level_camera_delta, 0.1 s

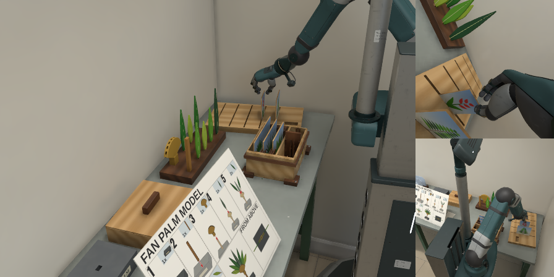R 187 692 1563, 0 90 44, -97 -11 23, 20, tips 15 29 124, 21 64 125, 4 64 125. Base. Camera 833, -3 50 87, 100 5 0

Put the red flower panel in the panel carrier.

R499519500500500500501t500500500i500500500m500500500 B500500500
